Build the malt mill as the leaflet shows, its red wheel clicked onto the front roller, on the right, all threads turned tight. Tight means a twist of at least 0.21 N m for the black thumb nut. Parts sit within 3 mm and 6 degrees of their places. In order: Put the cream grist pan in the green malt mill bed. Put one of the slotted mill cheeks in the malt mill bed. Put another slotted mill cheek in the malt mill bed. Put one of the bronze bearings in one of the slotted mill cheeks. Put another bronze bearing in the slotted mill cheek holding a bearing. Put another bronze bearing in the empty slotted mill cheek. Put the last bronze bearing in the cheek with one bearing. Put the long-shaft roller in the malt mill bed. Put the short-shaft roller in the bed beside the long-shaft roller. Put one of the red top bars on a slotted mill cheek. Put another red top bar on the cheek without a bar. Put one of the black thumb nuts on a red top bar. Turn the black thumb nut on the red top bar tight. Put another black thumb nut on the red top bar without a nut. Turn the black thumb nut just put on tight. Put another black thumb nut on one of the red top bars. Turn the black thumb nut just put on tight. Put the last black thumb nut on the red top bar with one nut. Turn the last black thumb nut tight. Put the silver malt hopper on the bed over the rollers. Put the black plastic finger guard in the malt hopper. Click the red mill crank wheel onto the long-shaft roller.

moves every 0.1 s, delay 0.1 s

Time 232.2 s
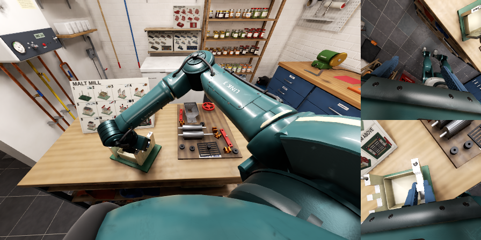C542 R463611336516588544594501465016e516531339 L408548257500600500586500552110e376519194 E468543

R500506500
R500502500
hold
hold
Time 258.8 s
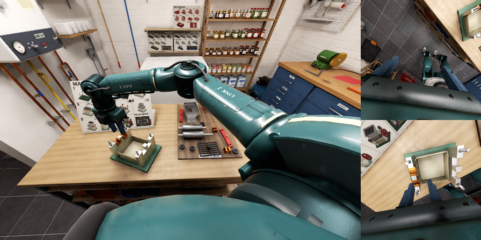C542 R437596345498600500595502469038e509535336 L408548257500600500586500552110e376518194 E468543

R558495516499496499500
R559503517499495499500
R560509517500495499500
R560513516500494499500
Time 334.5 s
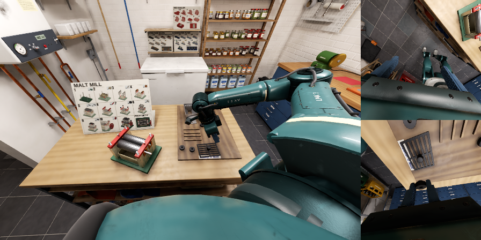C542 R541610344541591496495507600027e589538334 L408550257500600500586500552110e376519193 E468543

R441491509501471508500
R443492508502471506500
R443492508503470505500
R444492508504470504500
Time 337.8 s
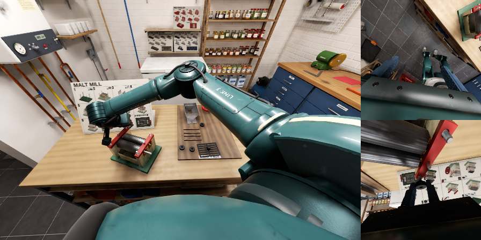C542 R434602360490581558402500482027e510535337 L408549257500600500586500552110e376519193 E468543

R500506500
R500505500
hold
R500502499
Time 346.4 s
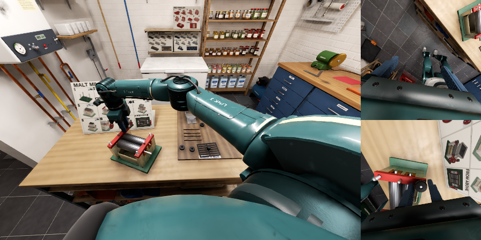C542 R434606359499600501484499599035e504544333 L408549257500600500586500552110e376519193 E468543

R499500500500445500500
R499500500500445500500
R500500500500445500500
R501500501500445500500
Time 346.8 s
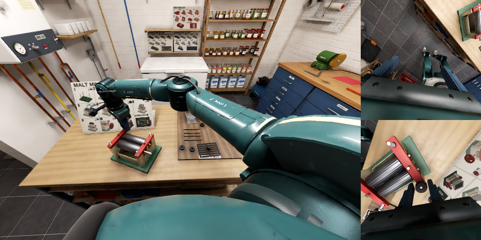C542 R434606359499600501416499555035e504544333 L408549257500600500586500552110e376519193 E468543

R500500501500445500500
R500500500500445500500
R500500499500445500500
R500500500500445500500
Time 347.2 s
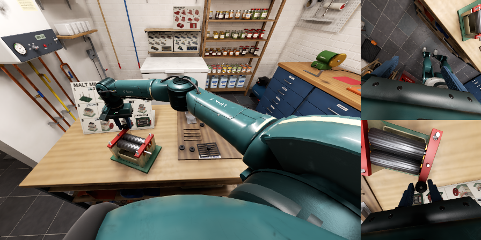C542 R434606359499600500403499476035e504544333 L408549257500600500586500552110e376519193 E468543

R500500500500450500500
R500500500500470500500
R500500500500489500500
hold
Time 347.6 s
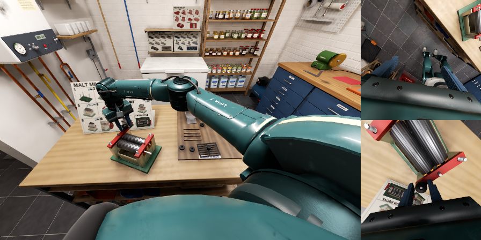C542 R434606359499600500431499427035e504544333 L408549257500600500586500552110e376519193 E468543

R500500500500500500465
hold
hold
hold
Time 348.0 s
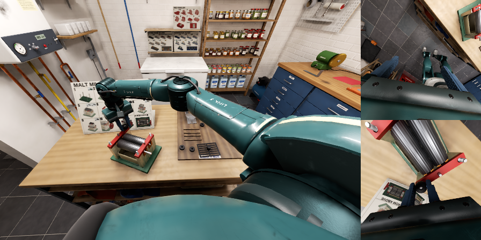C542 R434606359499600500432499427027e504544333 L408549257500600500586500552110e376519193 E468543

R500500500500506500500
R500500500500526500500
R500500500500545500500
R500500501500553500500
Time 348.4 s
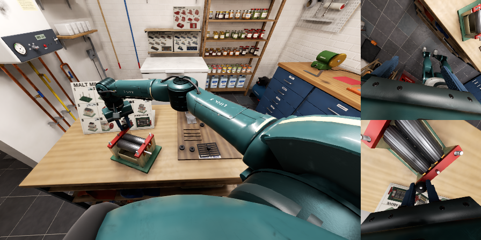C542 R434606359499600500416499447027e504544333 L408549257500600500586500552110e376519193 E468543

R500500501500555500500
R500500501500555500500
R501500501500555500500
R501500501500556500500
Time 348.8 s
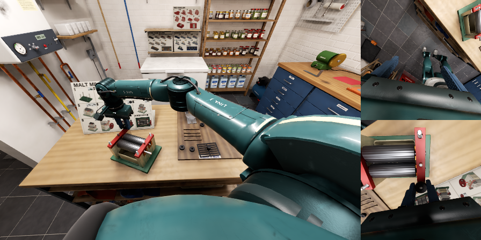C542 R433606359499600501403499524027e504544333 L408549257500600500586500552110e376519193 E468543

R501500501500556500500
R501500501500555500500
R501500500500555500500
R502500500500556500500
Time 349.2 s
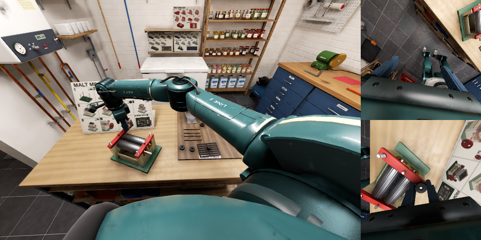C542 R433606359499600501452499588027e504544333 L408549257500600500586500552110e376519193 E468543

R502500500500556500500
R502500500500555500500
R502500500500555500500
R502500499500555500500
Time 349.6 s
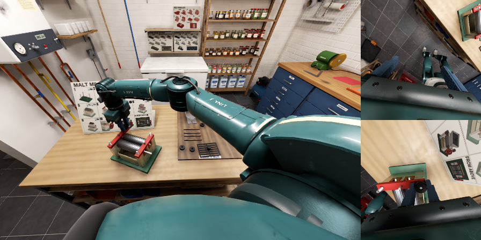C542 R433606359499600501532500595027e504544332 L408550257500600500586500552110e376519193 E468543

R502500499500555500500
R502500499500555500500
R501500499499555500500
R501500499499556500500e499496500
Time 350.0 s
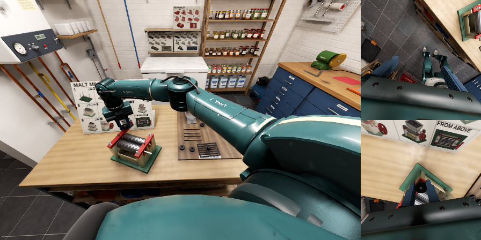C542 R434607360499600501591501541027e504544333 L408549257500600500586500552110e376519193 E468543

R501500499500555500500
R501500499500555500500
R501500499500555500500
R501500499500555500500
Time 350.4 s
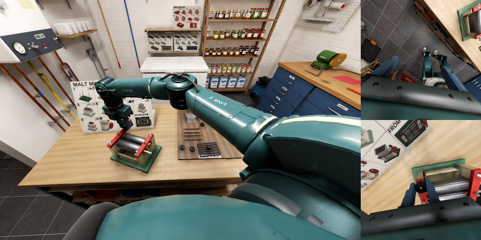C542 R434606359499600501592501460027e504542332 L408549257500600500586500552110e376518193 E468543

R500500499500555500500
R500500499500555500500
R500500499500550501500
R500500499500531500500
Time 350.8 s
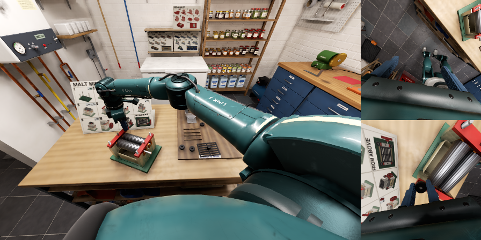C542 R434606359499600501534501406027e503542332 L408549257500600500586500552110e376518193 E468543

R500499499500511500500
hold
hold
R500499500500500500510
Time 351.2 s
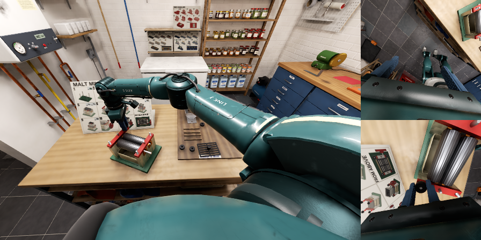C542 R434606359499600501517501401027e504542332 L408549257500600500586500552110e376518193 E468543

R500499500500500500508
R500500500
hold
R500501500500494500500
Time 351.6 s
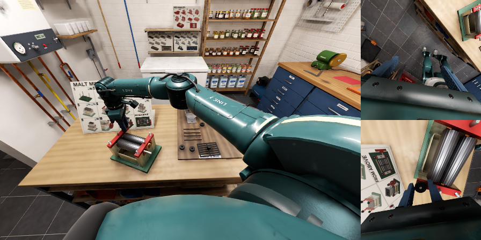C542 R434606359499600500517501401035e504542333 L408549257500600500586500552110e376518193 E468543

R500500500500474500500
R500500500500455500500
R500500500500447500500
R500500500500445500500
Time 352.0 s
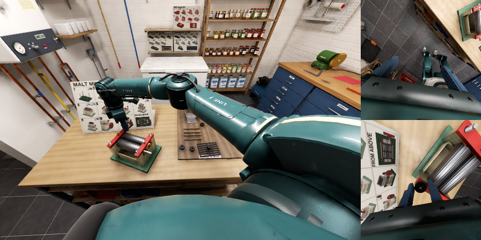C542 R434606359499600501559501419035e504542333 L408549257500600500586500552110e376518193 E468543

R500500500500445500500
R500500500500445500500
R500500500500445500500
R500500500500445500500
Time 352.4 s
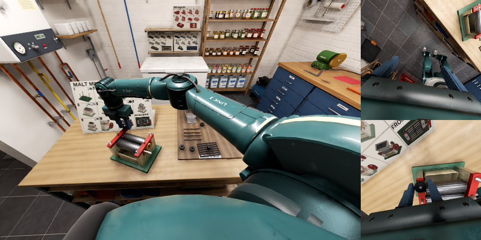C542 R434606359499600501599501488035e504542333 L408549257500600500586500552110e376518193 E468543

R500500500500445500500
R500500500500445500500
R500500500500445500500
R500500500500444500500
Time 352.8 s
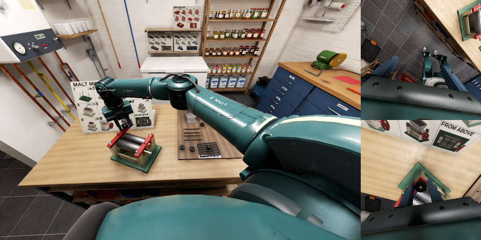C542 R434606359499600501576500564035e504543333 L408549257500600500586500552110e376518193 E468543

R500500500500445500500
R500500500500445500500
R500500500500445500500
R500500500500445500500
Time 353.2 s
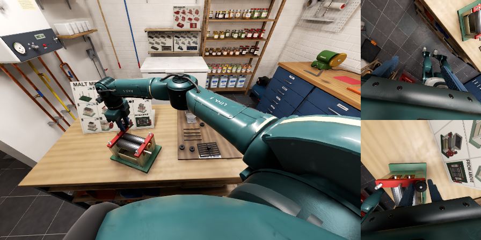C542 R434606359499600501504499600035e504543333 L408549257500600500586500552110e376518193 E468543

R500500500500445500500
R500500500500445500500
R500500500500445500500
R500500500500445500500
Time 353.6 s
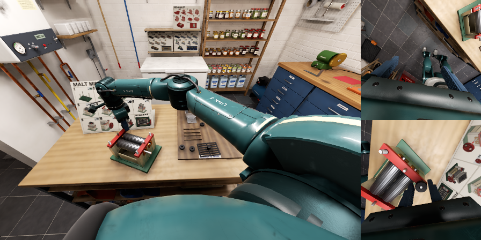C542 R434606359499600501430499571035e504543333 L408549257500600500586500552110e376518193 E468543

R500500500500444500500
R500500500500444499500
R500500500500445499500
R500500500500445500500
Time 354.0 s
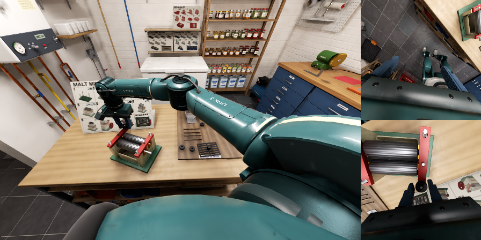C542 R434606359499600501400499496035e504543333 L408549257500600500586500552110e376518193 E468543

R500500500500445500500
R500500500500450500500
R500500500500470500500
R500500500500490500500
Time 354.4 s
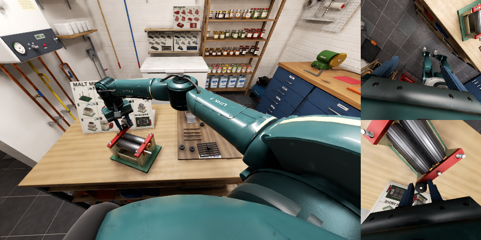C542 R434606359499600501429500429035e504543333 L408549257500600500586500552110e376518193 E468543

hold
R500500500500500500465
hold
hold
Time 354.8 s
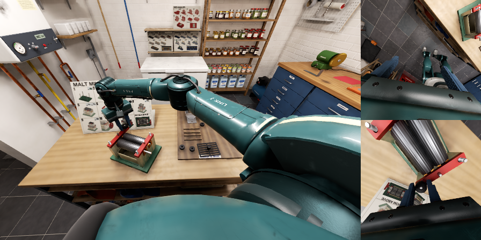C542 R434606359499600501432500427027e504543333 L408549257500600500586500552110e376518193 E468543

hold
R500500500500506500500
R500500500500525500500
R500500500500545500500
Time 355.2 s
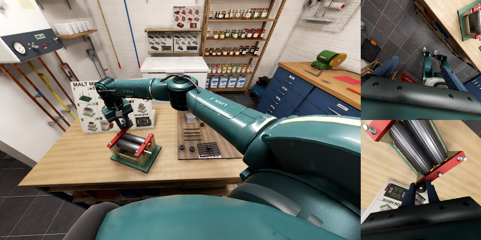C542 R434606359499600501426500433027e504543333 L408549257500600500586500552110e376518193 E468543

R500500501500554500500
R500500501500555500500
R500500501500555500500
R501500501500555500500
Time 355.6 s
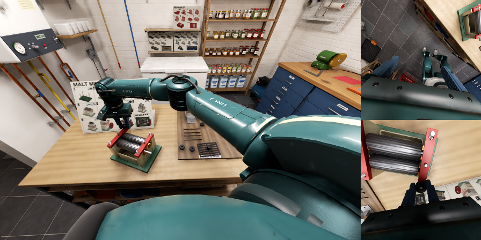C542 R433606359499600500400499504026e504543333 L408549257500600500586500552110e376518193 E468543

R501500501500555500500
R501500501500556500500
R501500501500556500500
R501500500500555500500
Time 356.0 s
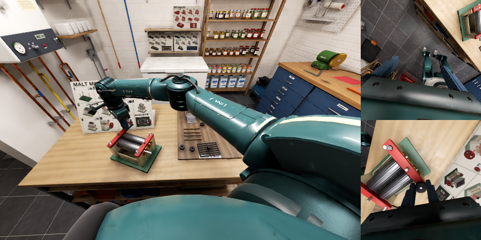C542 R433606359499600500436499576026e504543333 L408549257500600500586500552110e376518193 E468543

R502500500500555500500
R502500500500555500500
R502500500500556500500
R502500500500556500500
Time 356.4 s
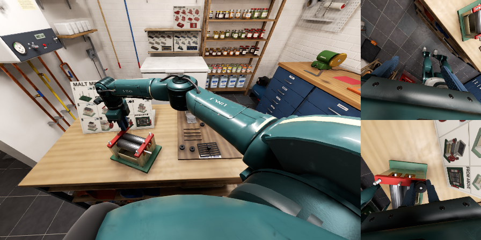C542 R433606359499600501512500599026e504543332 L408549257500600500586500552110e376518193 E468543

R502500499500555500500
R502500499500555500500
R502500499500555500500
R502500499500555500500
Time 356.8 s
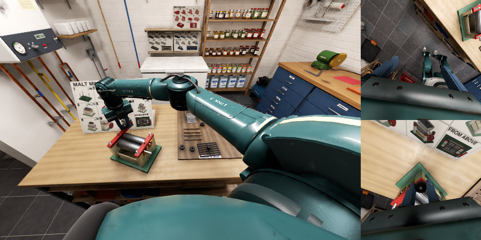C542 R433606359499600501581501558026e504543333 L408549257500600500586500552110e376518193 E468543

R501500499500555500500
R501500499500555500500
R501500499500556500500
R501500499500556500500e500496500
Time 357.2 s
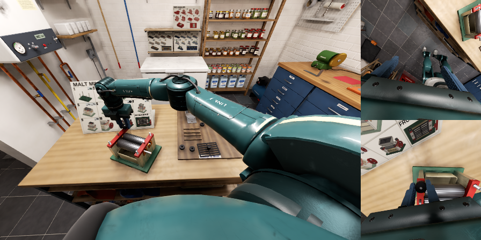C542 R434606360499600501598501480026e504543332 L408549257500600500586500552110e376518193 E468543

R500500499500555500500
R500500499500555500500
R500500499500555501500
R500500499500550501500
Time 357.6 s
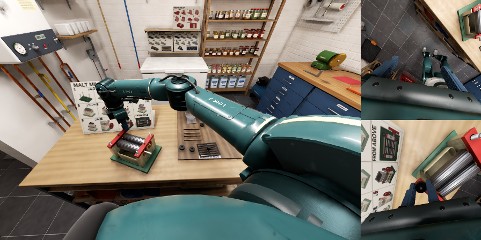C542 R434607359499600501552501414026e503543332 L408549257500600500586500552110e376519193 E468543

R500500499500530500500
R500500499500510500500
hold
hold
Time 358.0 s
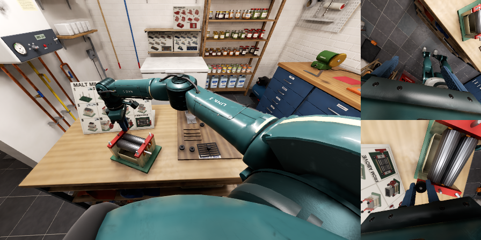C542 R434607359499600500517501402026e504543332 L408549257500600500586500552110e376519193 E468543

R500500500500500500510
R500500500500500500509
hold
R500500500
R500500500500495500500
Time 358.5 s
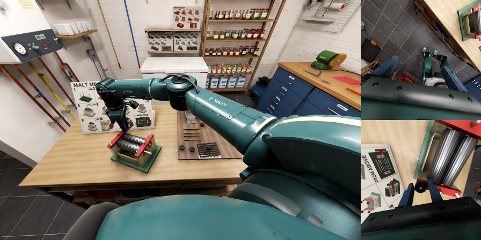C542 R434607359499600500517501402035e504543332 L408549257500600500586500552110e376519193 E468543

R500500500500475500500
R500500500500455500500
R500500500500446500500
R500500500500445500500
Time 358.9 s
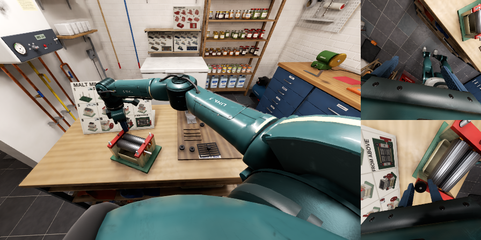C542 R434607359499600500550501414035e504543332 L408549257500600500586500552110e376519193 E468543

R500500500500445500500
R500500500500445500500
R500500501500445500500
R500500501500445500500
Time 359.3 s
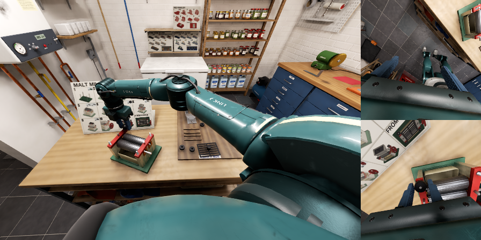C542 R434607359499600500598501478035e504543332 L408549257500600500586500552110e376519193 E468543

R500500500500445500500
R500500499500445500500
R500500500500445500500
R500500500500445500500
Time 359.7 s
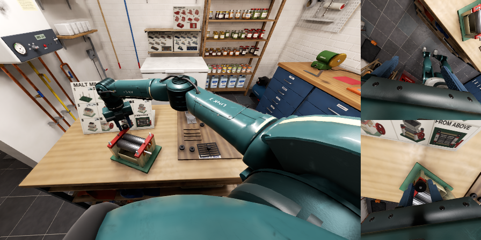C542 R434607359499600501583500556035e504543332 L408549257500600500586500552110e376519193 E468543

R500500500500445500500
R500500500500445500500
R500500500500445500500
R500500500500445500500
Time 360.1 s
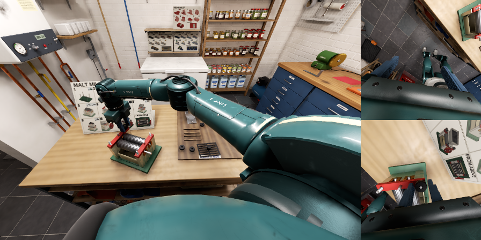C542 R434607359499600501515499599035e504544333 L408549257500600500586500552110e376519193 E468543

R500500500500445500500
R500500500500444500500
R500500500500445500500
R500500500500445499500
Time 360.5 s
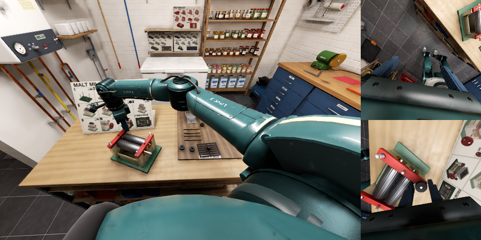C542 R434607359499600501438498578035e504544333 L408549257500600500586500552110e376519193 E468543

R500500500500445499500
R500500500500445500500
R500500501500445500500
R500500500500444500500
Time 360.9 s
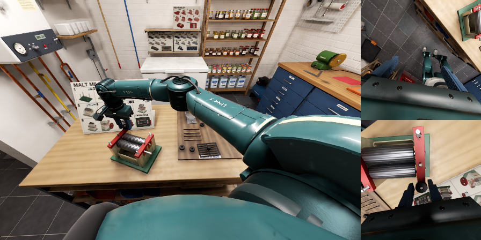C542 R434607359499600501400499508035e504544333 L408549257500600500586500552110e376519193 E468543

R499500499500444499500
R500500500500450499500
R500500500500470500500
hold
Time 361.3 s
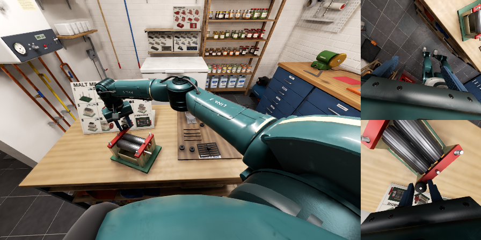C542 R434607359499600501425500434035e504544333 L408549257500600500586500552110e376519193 E468543

R500500500500499500500
R500500500500500500465
hold
hold
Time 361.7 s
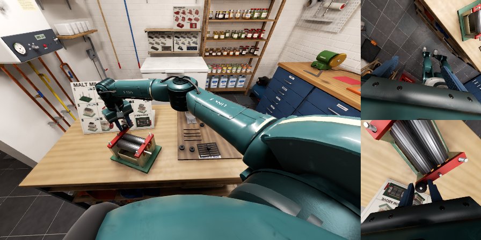C542 R434607359499600501431500427031e504544333 L408549257500600500586500552110e376519193 E468543

hold
R500500500500506500500
R500500500500525500500
R500500500500545500500
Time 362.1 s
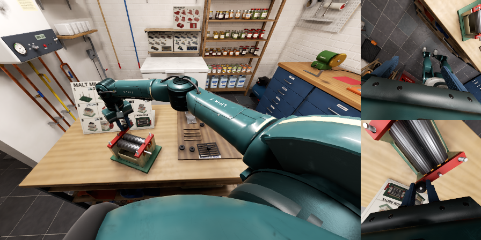C542 R434607359499600501429500429027e504544333 L408549257500600500586500552110e376519193 E468543

R500500500500554500500
R500500500500555500500
R500500501500555500500
R501500501500555500500
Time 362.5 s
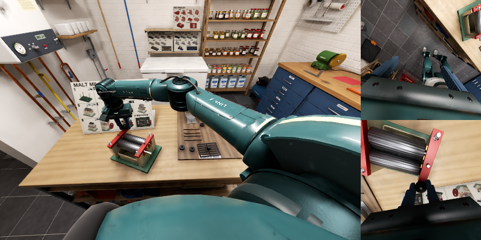C542 R434607359499600501400499495027e504544332 L408549257500600500586500552110e376519193 E468543

R501500501500555500500
R501500500500556500500
R501500500500556501500
R501500500500555501500
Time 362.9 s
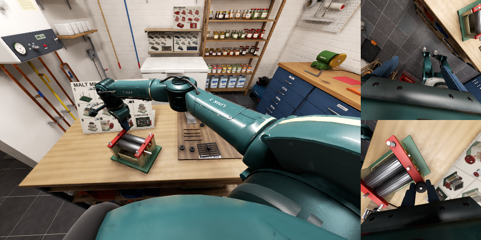C542 R433607359499600501429499570027e504544332 L408549257500600500586500552110e376519193 E468543

R501500500500555500500
R501500500500555500500
R502500500500555500500
R502500500501555500500
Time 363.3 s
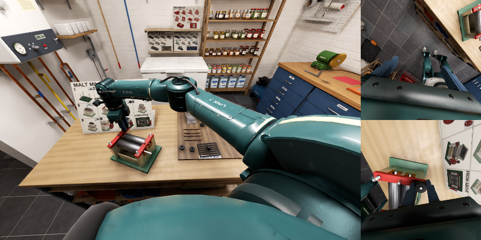C542 R433607359499600500503500600027e504544332 L408549257500600500586500552110e376519193 E468543

R502500500500555500500
R502500499500556500500
R501500499500556499500
R501500499500555499500
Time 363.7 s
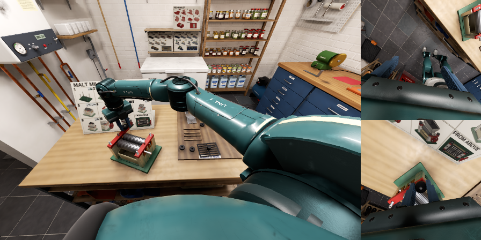C542 R433607359498600501575501566027e504544333 L408549257500600500586500552110e376519193 E468543

R501500499500555500500
R501500499500555500500
R501500499500555500500
R501500499500555500500
